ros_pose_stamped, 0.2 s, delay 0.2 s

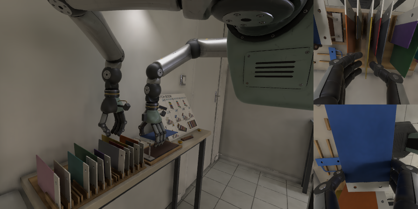R 487 -31 898, 1 0 -100, -100 -2 -1, 82, tips 0 -53 144, 23 47 146, 0 47 146, -23 47 146. L 564 125 953, -1 -1 -100, -1 100 -1, 17, tips 0 18 145, 23 -16 147, 0 -17 147, -23 -16 147. Base. Camera 28 496 1166, 63 -77 -14, -77 -64 5
right_pose: {position: {x: 0.4866, y: -0.0306, z: 0.8983}, orientation: {x: -0.713, y: 0.701, z: -0.003, w: 0.002}}
right_gripper: {position: 0.0823}
right_thumb: {thumb_x: 0.0000, thumb_y: -0.0533, thumb_z: 0.1444}
right_index: {index_x: 0.0230, index_y: 0.0467, index_z: 0.1459}
right_middle: {middle_x: 0.0000, middle_y: 0.0467, middle_z: 0.1460}
right_ring: {ring_x: -0.0230, ring_y: 0.0469, ring_z: 0.1463}
left_pose: {position: {x: 0.5644, y: 0.1246, z: 0.9528}, orientation: {x: 0.007, y: -1.000, z: 0.004, w: 0.003}}
left_gripper: {position: 0.0169}
left_thumb: {thumb_x: 0.0000, thumb_y: 0.0178, thumb_z: 0.1448}
left_index: {index_x: 0.0230, index_y: -0.0165, index_z: 0.1469}
left_middle: {middle_x: 0.0000, middle_y: -0.0168, middle_z: 0.1465}
left_ring: {ring_x: -0.0230, ring_y: -0.0161, ring_z: 0.1468}
base: {forward: 0.0000, left: 0.0000, turn_left: 0.000}

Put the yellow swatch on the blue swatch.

right_pose: {position: {x: 0.4879, y: -0.0312, z: 0.8898}, orientation: {x: -0.711, y: 0.703, z: -0.014, w: 0.005}}
right_gripper: {position: 0.0673}
right_thumb: {thumb_x: 0.0000, thumb_y: -0.0263, thumb_z: 0.1426}
right_index: {index_x: 0.0230, index_y: 0.0329, index_z: 0.1460}
right_middle: {middle_x: 0.0000, middle_y: 0.0321, middle_z: 0.1460}
right_ring: {ring_x: -0.0230, ring_y: 0.0326, ring_z: 0.1464}
left_pose: {position: {x: 0.5635, y: 0.1281, z: 0.9434}, orientation: {x: 0.007, y: -1.000, z: 0.003, w: 0.000}}
left_gripper: {position: 0.0168}
left_thumb: {thumb_x: 0.0000, thumb_y: 0.0176, thumb_z: 0.1448}
left_index: {index_x: 0.0230, index_y: -0.0166, index_z: 0.1468}
left_middle: {middle_x: 0.0000, middle_y: -0.0169, middle_z: 0.1465}
left_ring: {ring_x: -0.0230, ring_y: -0.0154, ring_z: 0.1467}
